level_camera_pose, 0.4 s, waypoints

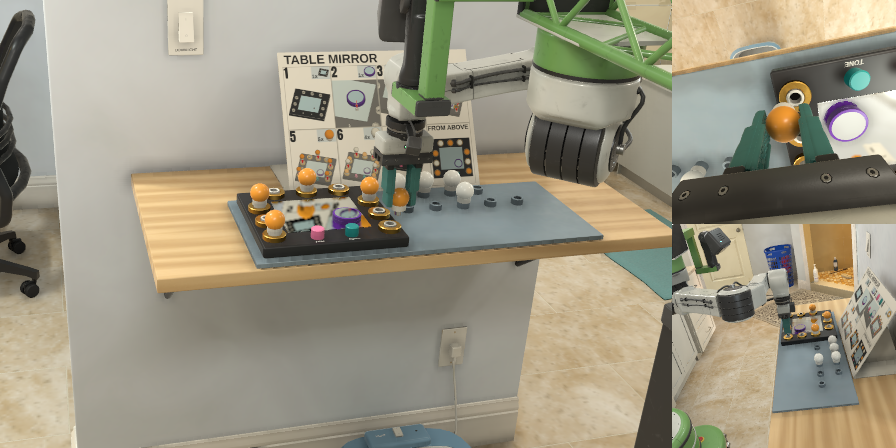R 150 639 1534, 0 100 0, -96 0 -28, 33. Base. Camera 730, 2 41 91, 100 -5 0
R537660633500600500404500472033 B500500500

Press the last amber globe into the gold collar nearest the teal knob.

R534662631500600500404500471000
